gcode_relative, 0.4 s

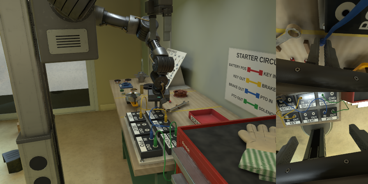R 344 -177 420, 0 0 -100, 0 -100 0, 110. L 467 139 24, 13 38 -91, -94 33 0, 11. Base. Camera 54 -879 454, 27 92 -29, 96 -29 -3

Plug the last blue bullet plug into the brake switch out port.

T2 G91 G1 X0.1 Y0.5 Z28.1 A-9.4 B3.5 C-0.4 S0.0
